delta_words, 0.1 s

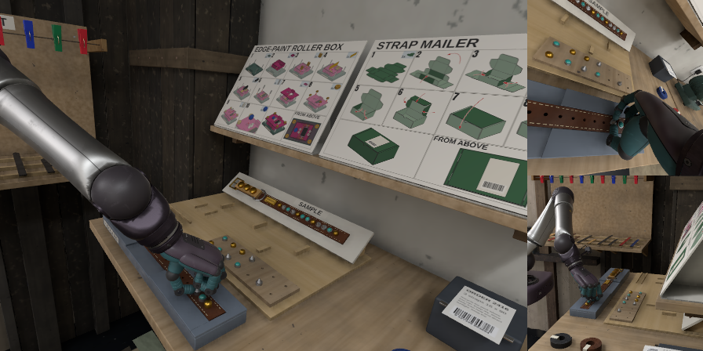R -85 373 452, 0 100 -1, 94 0 33, 3, tips 18 33 107, 21 57 109, 6 45 63, -10 43 56, -22 42 51. Base. Camera 402, 2 30 95, 100 -8 0

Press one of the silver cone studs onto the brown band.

R down 2 close 3t502512494i501487492m500500500r500500500l500500500 B500500500
